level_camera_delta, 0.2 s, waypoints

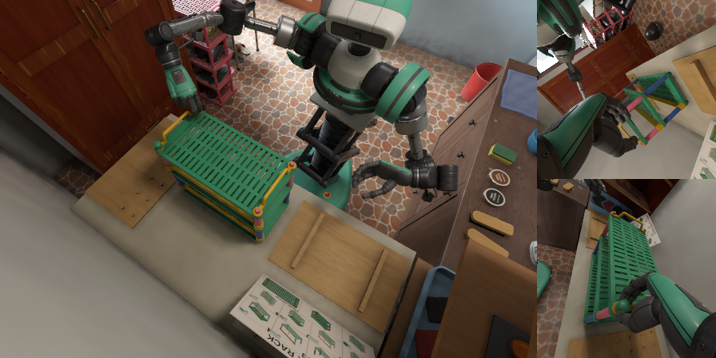R -240 664 615, 1 100 3, 46 2 -89, 17, tips 16 31 124, 23 63 125, 6 62 125, -10 43 56, -22 42 51. L 281 706 332, -87 22 -43, 37 -27 -89, 34, tips 15 -22 124, 21 -71 125, 4 -71 125, -13 -72 121, -27 -74 109. Base. Camera 1820, 1 89 46, 100 -1 0

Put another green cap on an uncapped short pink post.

R500503500500500500485t501515496i499493498m500492497r500500500l501499501 L500500500500500500499t500500499i500500500m500500499l500500500 B500500500
